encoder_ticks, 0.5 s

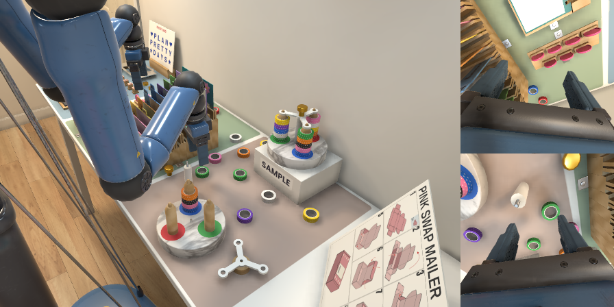R joints -25 0 107 -3 -104 44, 417 -73 968, 7 -2 -100, 35 94 1, 66. L joints 15 15 103 0 -113 -60, 512 332 1049, 9 3 -100, 70 71 8, 94. Torso joints 832. Base. Camera -135 -709 1573, 60 55 -58, 68 -73 1
1769,2050,3263,2018,868,2550,66,2218,2218,3222,2046,763,1366,94,832,0,0,2048

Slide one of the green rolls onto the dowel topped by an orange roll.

1772,2131,3035,2048,981,2572,66,2219,2218,3222,2047,763,1366,94,832,0,0,2048
